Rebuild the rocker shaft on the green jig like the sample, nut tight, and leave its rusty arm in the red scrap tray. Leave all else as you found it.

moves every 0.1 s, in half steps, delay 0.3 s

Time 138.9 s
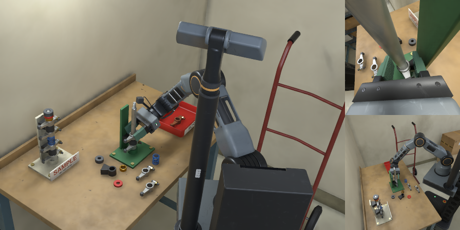C536 R480771591432542440434500575046e545691568

R556472512500510500500
R558480488500514500500
R556494468500516500500
R550516450500518500500
R543538442500520500500
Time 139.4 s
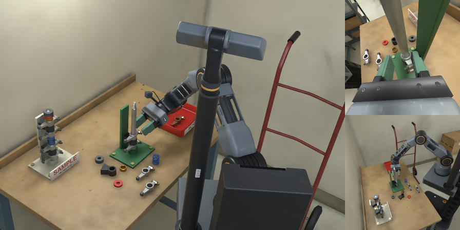C536 R491765595429542443437500578046e553684567

R533552443500518500500
R525556454501516498500
R513550473499510497500
R507540488498504499500
R502524497
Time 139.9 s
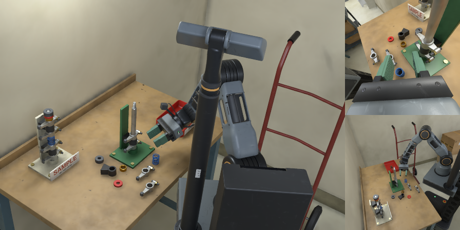C536 R502773582420542456452500588046e558679564

hold
hold
hold
R500522500
R500544500
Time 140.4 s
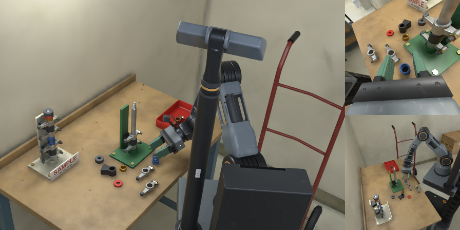C536 R504780579419542459455500589046e557682566

R500548500
R500538500
R501522498
R500508500
hold
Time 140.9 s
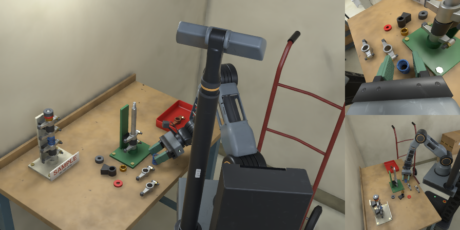C536 R504790579419542458454500589046e555689571

R500498500500500500460
R500500500500500500460
R500500500500500500460
hold
R500500500500500500464
hold
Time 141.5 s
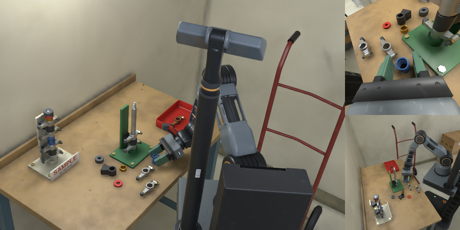C536 R504790579419542459454500589036e555689572

hold
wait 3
R500472500
R496440502
R491414507500494500500
R485402510500490500500
